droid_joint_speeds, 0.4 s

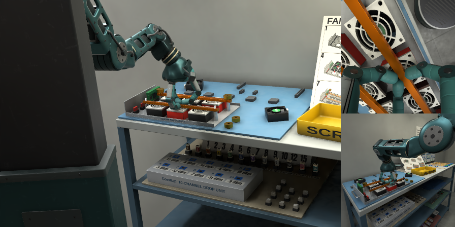R joints 18 25 68 -38 -80 -107, 498 -207 920, 0 0 -100, -3 100 0, 10, tips 0 -10 131, 18 10 135, -8 5 133. Torso joints 834. Base. Camera -955 -338 1444, 93 11 -35, 8 -99 -11

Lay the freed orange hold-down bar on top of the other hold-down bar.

[0.00, -0.01, 0.09, 0.01, -0.06, -0.05, 1.00, 0.000, 0.004, -0.005, -0.005, -0.002, -0.008, 0.006, -0.003, -0.005, 0.000, 0.000, 0.000, 0.000]
